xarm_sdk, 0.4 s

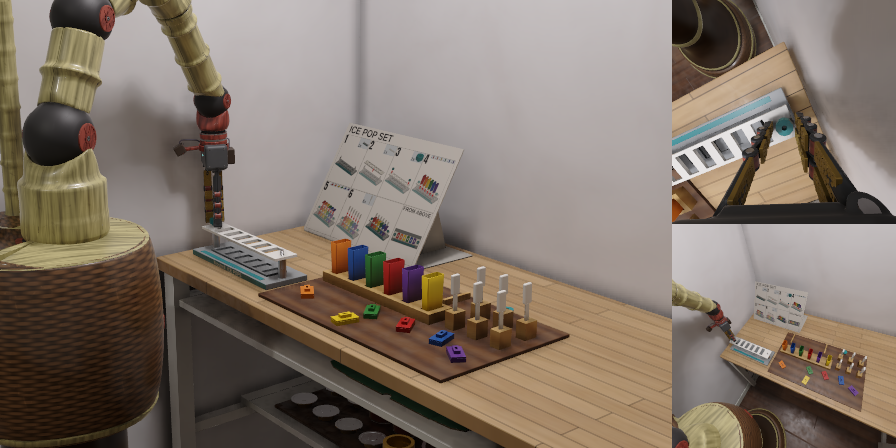R 457 414 92, 0 0 -100, 17 98 0, 35. Base. Camera -292 -1901 767, 40 87 -28, 91 -42 0
arm.set_servo_cartesian([456.7, 414.3, 91.9, -179.8, 0.0, 170.1])
arm.set_gripper_position(228)
base.move(0.0, 0.0, 0.0)

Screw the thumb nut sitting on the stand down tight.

arm.set_servo_cartesian([455.3, 414.4, 92.3, -179.6, 0.1, 187.8])
arm.set_gripper_position(221)
